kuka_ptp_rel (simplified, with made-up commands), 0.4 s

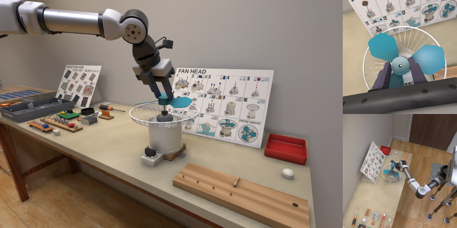R joints -61 105 89 114 102 67 -59, 797 23 1008, 50 0 -86, 0 -100 0, 39. Torso joints 654. Base. Camera 314 -320 1140, 79 52 -32, 54 -84 -3

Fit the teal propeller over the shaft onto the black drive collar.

PTP_REL {A1 0.25, A2 -0.88, A3 1.33, A4 0.22, A5 1.57, A6 -0.66, A7 -0.67}
GRIP(28.9)
